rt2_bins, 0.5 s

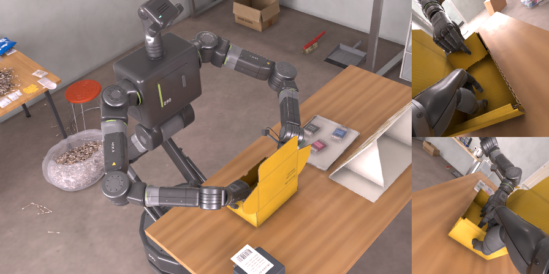R 488 -95 65, -1 24 -97, -6 97 24, 17, tips 16 23 123, 16 67 124, 6 44 69, -10 40 64, -21 40 57. L 504 55 18, 0 -1 -100, -10 100 -1, 9, tips 15 -30 125, 15 -64 125, 6 -44 74, -10 -40 66, -21 -39 60. Base. Camera 1311 -856 1381, -59 46 -66, 69 71 -11

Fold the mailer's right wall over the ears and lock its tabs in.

0 129 128 127 120 128 128 253 129 133 127 129 125 127 128 128 128 128 129 127 128 128 127 128 128 128 128 128 128 255 128 128 128 128 128 128 128 128 128 128 128 128 128 128 128 128 128 128
